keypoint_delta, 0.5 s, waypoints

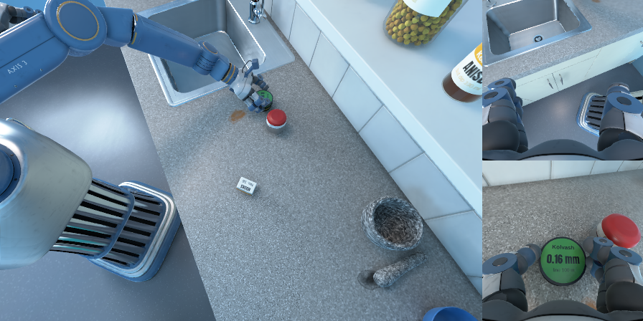R 55 630 498, 80 58 -15, -9 -12 -99, 57, tips 0 -41 116, 15 35 117, -15 43 118. L -632 480 614, 74 67 5, 7 0 -100, 115, tips 0 72 116, 15 -71 117, -15 -71 117. Camera 674, -2 92 38, 100 3 0

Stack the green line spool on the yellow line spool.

R500501500502502516499498483t500491500i500511501m499508500 L500500500
